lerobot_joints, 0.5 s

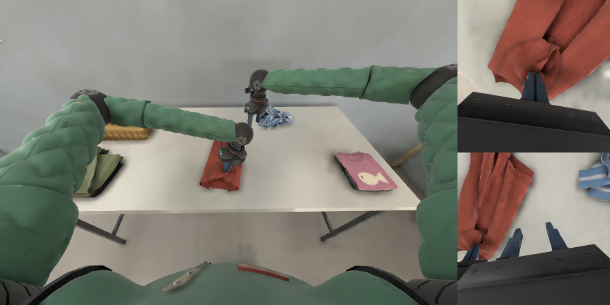R joints 94 39 -102 103 90 -80 24, 774 -128 941, 0 0 -100, 65 -76 0, 49. L joints 83 26 -103 119 82 -95 111, 556 11 843, -8 28 -96, 26 -92 -30, 2. Torso joints 666. Base. Head 0 48. Camera 144 -2 1423, 66 0 -75, 0 -100 0
{"right_j1.pos": 94.2, "right_j2.pos": 38.9, "right_j3.pos": -101.8, "right_j4.pos": 103.4, "right_j5.pos": 90.5, "right_j6.pos": -79.9, "right_j7.pos": 24.0, "right_grip.pos": 44, "left_j1.pos": 83.4, "left_j2.pos": 25.5, "left_j3.pos": -102.9, "left_j4.pos": 118.8, "left_j5.pos": 82.3, "left_j6.pos": -95.3, "left_j7.pos": 110.9, "left_grip.pos": 2, "t1.pos": 666.3, "forward.pos": 0.0, "left.pos": 0.0, "turn_left.pos": 0.0, "pan.pos": 0.1, "tilt.pos": 47.9}

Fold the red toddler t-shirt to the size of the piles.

{"right_j1.pos": 94.2, "right_j2.pos": 39.0, "right_j3.pos": -101.7, "right_j4.pos": 103.5, "right_j5.pos": 90.5, "right_j6.pos": -79.9, "right_j7.pos": 23.7, "right_grip.pos": 45, "left_j1.pos": 83.0, "left_j2.pos": 24.8, "left_j3.pos": -103.1, "left_j4.pos": 118.3, "left_j5.pos": 82.6, "left_j6.pos": -95.7, "left_j7.pos": 111.2, "left_grip.pos": 0, "t1.pos": 666.3, "forward.pos": 0.0, "left.pos": 0.0, "turn_left.pos": 0.0, "pan.pos": 0.1, "tilt.pos": 47.8}
